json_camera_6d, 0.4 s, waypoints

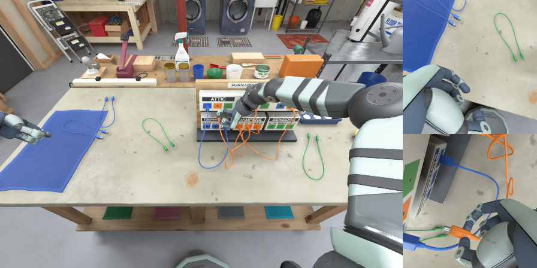R 63 -60 682, -88 -3 47, 23 85 48, 2, tips 14 28 91, 19 47 92, 5 38 53, -9 37 47. L -385 6 425, 82 43 38, 46 -8 -89, 19, tips 14 -17 90, 14 -62 91, 5 -36 63, -8 -34 56. Base. Head -8 49. Camera 676, 0 -66 -75
{"right": {"position": [0.063, -0.060, 0.682], "rotation": [0.417, -0.532, 0.737, 0.227, 0.846, 0.482], "gripper": 0.002, "thumb": [0.014, 0.028, 0.091], "index": [0.019, 0.047, 0.092], "middle": [0.005, 0.038, 0.053], "ring": [-0.009, 0.037, 0.047]}, "left": {"position": [-0.385, 0.006, 0.425], "rotation": [0.353, -0.897, 0.267, 0.457, -0.084, -0.885], "gripper": 0.019, "thumb": [0.014, -0.017, 0.090], "index": [0.014, -0.062, 0.091], "middle": [0.005, -0.036, 0.063], "ring": [-0.008, -0.034, 0.056]}, "base": [0.000, 0.000, 0.000], "head": [-0.147, 0.849]}

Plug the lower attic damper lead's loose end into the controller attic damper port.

{"right": {"position": [0.062, -0.067, 0.689], "rotation": [0.409, -0.536, 0.739, 0.231, 0.844, 0.485], "gripper": 0.000, "thumb": [0.017, 0.039, 0.086], "index": [0.018, 0.037, 0.087], "middle": [0.005, 0.038, 0.053], "ring": [-0.009, 0.037, 0.047]}, "left": {"position": [-0.385, 0.006, 0.425], "rotation": [0.353, -0.897, 0.266, 0.457, -0.083, -0.886], "gripper": 0.019, "thumb": [0.014, -0.017, 0.090], "index": [0.014, -0.062, 0.091], "middle": [0.005, -0.036, 0.063], "ring": [-0.008, -0.034, 0.056]}, "base": [0.000, 0.000, 0.000], "head": [-0.147, 0.849]}
